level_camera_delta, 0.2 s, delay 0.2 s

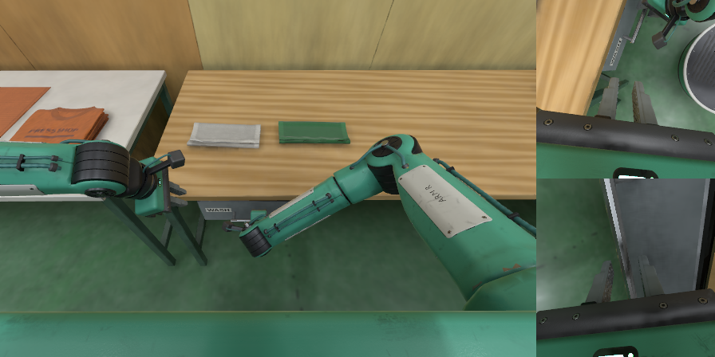R -27 740 387, 1 76 65, 0 -65 76, 33. L -209 476 311, 25 91 33, 21 28 -93, 19. Base. Head 0 52. Camera 1435, 0 79 61, 100 0 0

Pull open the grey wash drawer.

R500502502500500500467 L500500500 B500500500 E500500
